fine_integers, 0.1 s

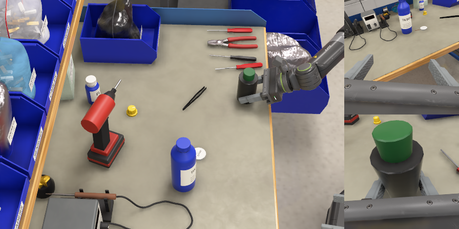R 376 -527 33, 57 -68 -46, -77 -64 0, 58. L 584 -40 148, 42 -85 -31, -90 -34 -27, 110. Camera 1332 245 1387, -41 -49 -77, -75 66 -2
37550,-52727,3303,21467,-10017,13002,5757,58401,-3961,14788,16988,-14341,14698,11000

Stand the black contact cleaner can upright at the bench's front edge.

37557,-52754,3298,21468,-10038,13003,4782,58402,-3955,14785,16977,-14335,14715,11000
